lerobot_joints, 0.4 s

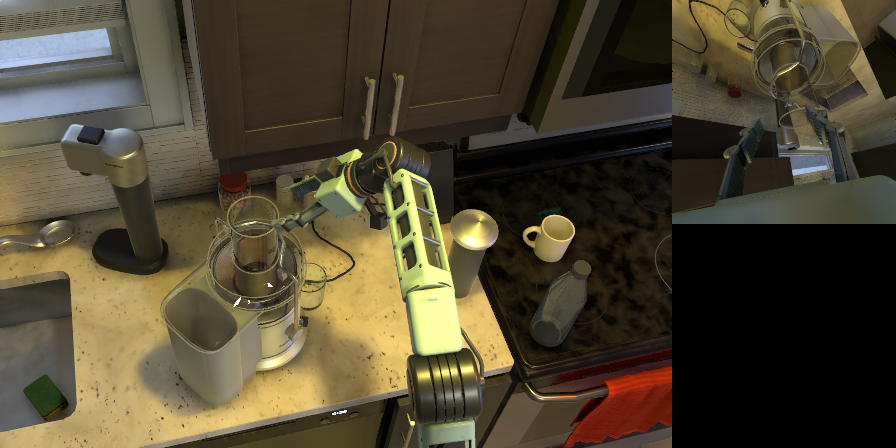R joints -13 18 -22 71 -137 -73 113, 626 121 464, 40 53 -75, -81 59 -2, 76. Torso joints 429. Base. Camera -204 305 1553, 57 -18 -80, -25 -97 5
{"j1.pos": -12.5, "j2.pos": 17.6, "j3.pos": -21.6, "j4.pos": 71.0, "j5.pos": -136.6, "j6.pos": -73.0, "j7.pos": 112.7, "grip.pos": 55, "t1.pos": 429.3, "forward.pos": 0.0, "left.pos": 0.0, "turn_left.pos": 0.0}

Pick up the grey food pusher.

{"j1.pos": -10.4, "j2.pos": 5.7, "j3.pos": -25.4, "j4.pos": 96.6, "j5.pos": -133.2, "j6.pos": -53.3, "j7.pos": 105.7, "grip.pos": 93, "t1.pos": 429.3, "forward.pos": 0.1, "left.pos": 0.0, "turn_left.pos": 0.0}
